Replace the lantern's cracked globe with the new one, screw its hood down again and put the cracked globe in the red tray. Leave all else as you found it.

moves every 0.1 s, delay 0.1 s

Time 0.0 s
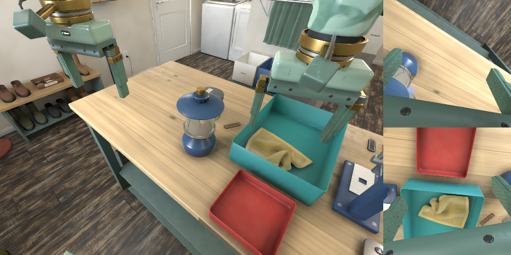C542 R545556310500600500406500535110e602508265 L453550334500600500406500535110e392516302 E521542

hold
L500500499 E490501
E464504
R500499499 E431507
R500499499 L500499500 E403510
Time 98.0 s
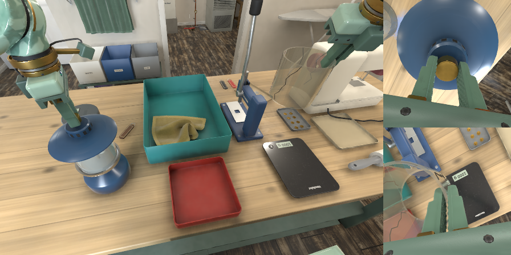C545 R582550350505592539600499492005e627529283 L432573327499600500528500404026e391544274 E486546

L500503499499551500500
L500503499499532499500
hold
L500503499500502500500
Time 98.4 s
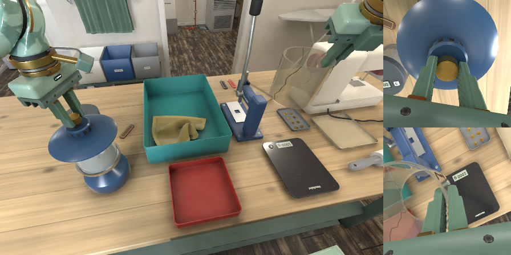C545 R582550351505592540600499492005e627530283 L432574327500600500480500402026e392548274 E486546

hold
hold
L499504499500500500512
hold
hold
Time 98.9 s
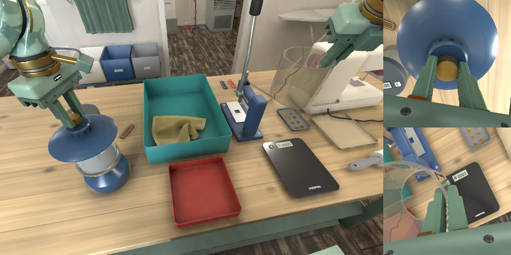C545 R582550350505592539600499492005e627530283 L432574327499600500480500402038e392548274 E486546

hold
L501499499500496500500
L501499499500477500500
L500499499500457500500
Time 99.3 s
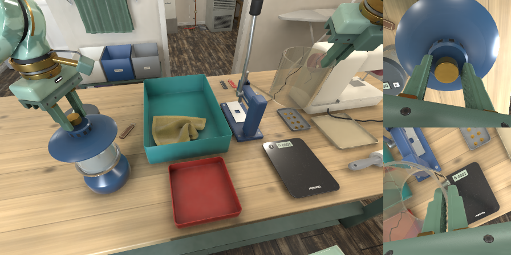C545 R582550350505592539600499492005e628529283 L432575327499600500494500400038e392547274 E486546

L499499500500447500500
L499499500500445500500e495486496
L500499499500446500500
L500499499500446500500
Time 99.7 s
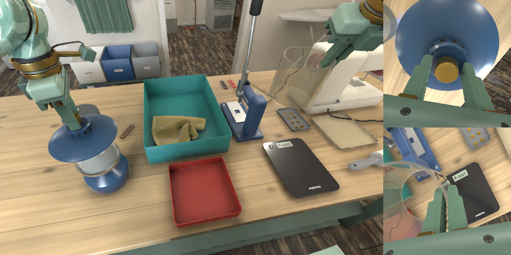C545 R582550351505592539600499492005e628530283 L432575327499600499569500427038e390540273 E486546

L500499499500445500500
L500499499501445500500
L500499499501446500500
L500499499500446500500
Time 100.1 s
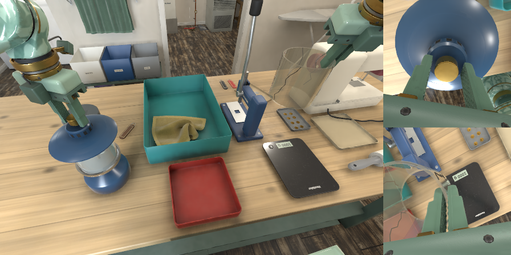C545 R582550351505592539600498492005e628530283 L432575327499600500600500491038e388532271 E486546

L500499499500446500500
L500499500500446500500
L500499500500445500500
L500499499500445500500
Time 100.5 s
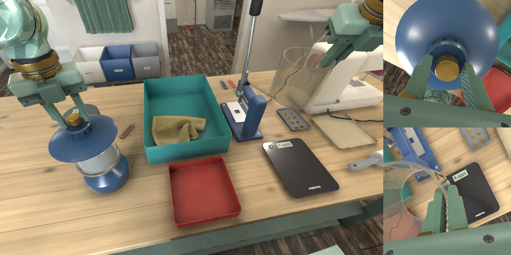C545 R582550351505592539600498492005e628530283 L432575327500600499566501575038e389525270 E486546

L500499499500446500500
L500499499500446500500
L500499499500445500500
L500499499500445500500
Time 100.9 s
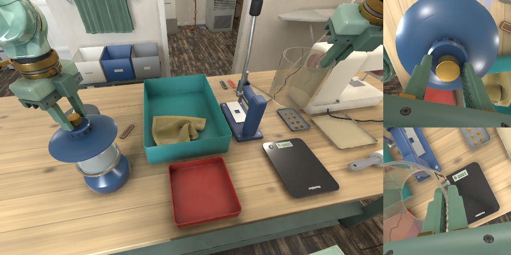C545 R582550351505592539600498492005e628530283 L432575326500600499490501599038e390518269 E486546

L500499499500446500500
L500499499500446500500
L500499499500446500500
L500499499500445500500
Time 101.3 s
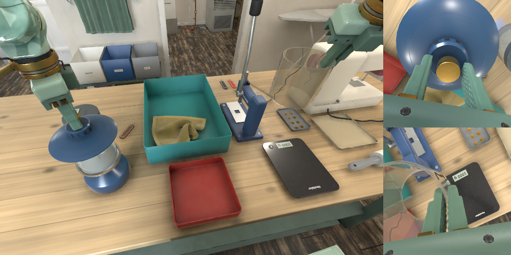C545 R582550351505592539600498492005e628530283 L432574326500600499427500568038e392511267 E486546

L500499500500445500500
L500499500500446500500
L500499499500446500500e505490498
L500499499500445500500e500499499
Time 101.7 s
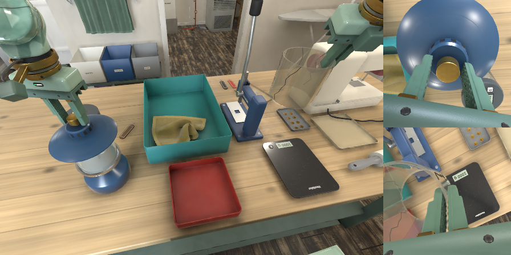C545 R582550351505592539600498492005e628530283 L432574326500600499400500492038e395505267 E486546

L500499499500445500500e499501500
L499499499500446500500e499501500
L500500499500446500500e500500500
L500500499500445500500e502496499
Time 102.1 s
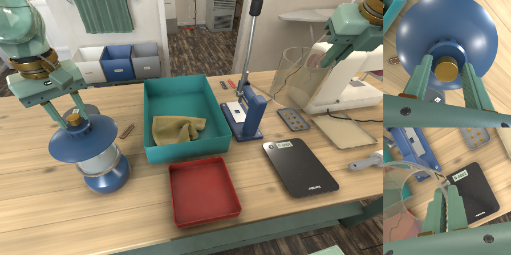C545 R582550351505592539600498492005e628530283 L432574326500600499447499415038e395505267 E486546

L500499499500445500500
L500499499501449500500
L500499499501468501500
L500499500500489500500
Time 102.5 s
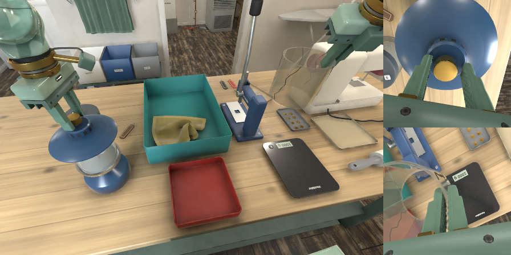C545 R582550351505592540600499492005e628530283 L432574326499600500513500401038e398500266 E486546

hold
hold
hold
L500500500
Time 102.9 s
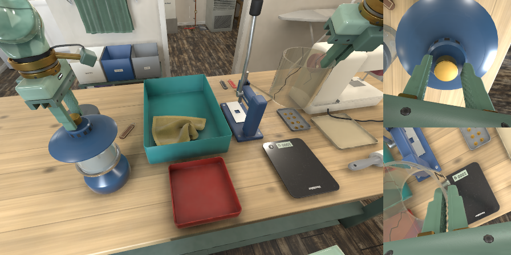C545 R582550351505592539600498492005e628530283 L432574326500600500514500401038e398500266 E486546

L500500501
hold
hold
hold
L500499499500500500462
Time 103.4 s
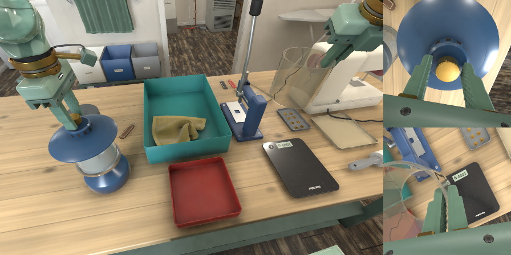C545 R582550351505592539600499492005e628530283 L432574327500600500514500401038e398500266 E486546

hold
hold
hold
L500500500500504500500
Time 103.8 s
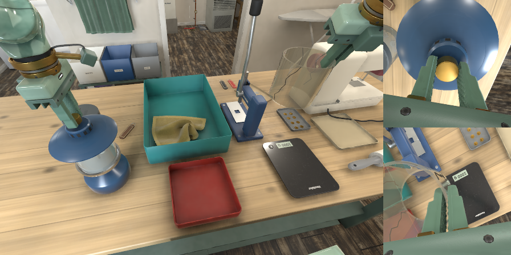C545 R582550351505592539600499492005e628530283 L432574327500600499514499401027e398500266 E486546

L500500499500523500500
L500501499500544500500
L500501500500553500500
L500502500500555500500
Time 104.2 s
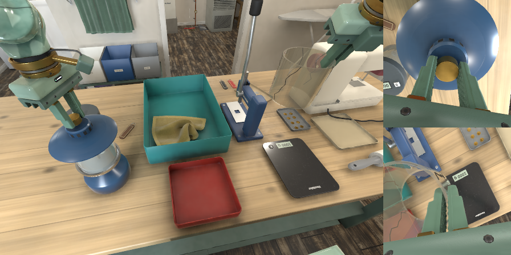C545 R582550351505592540600499492005e628530283 L432574327500600499451499413027e394505267 E486546

L500502500500555500500
L500502500500555500500
L500502500500555500500
L500502500500556500500
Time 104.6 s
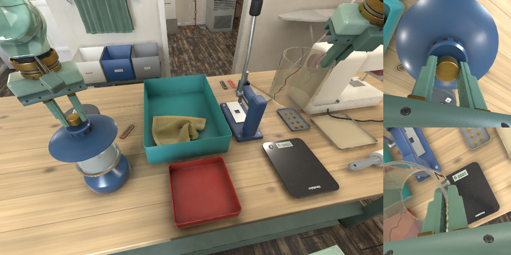C545 R582550351505592540600499492005e628530283 L432574327500600500406500467027e391513268 E486546

L500502500500556500500
L501502500500555500500
L501502500500555500500
L501502500500555500500
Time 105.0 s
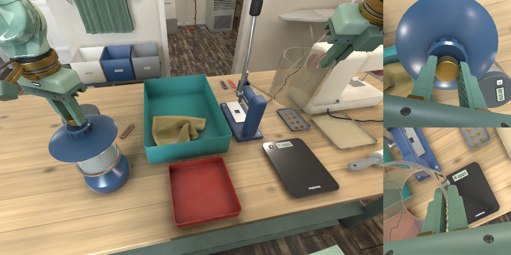C545 R582550351505592540600498492005e628530283 L432574327500600500412500548027e389521269 E486546

L501502500500555500500
L501502499500556500500
L501502499500556500500
L501502499500556500500
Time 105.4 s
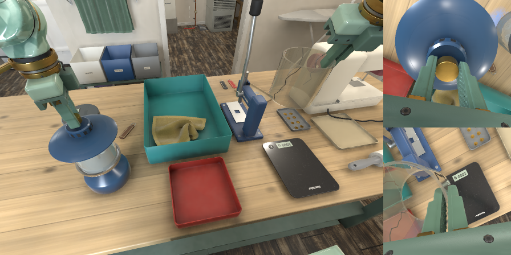C545 R582550351505592539600499492005e628530283 L432574327500600500487500599027e388528270 E486546

L501502499500555500500
L501502499500555500500
L501502499500555500500
L501502499500556500500
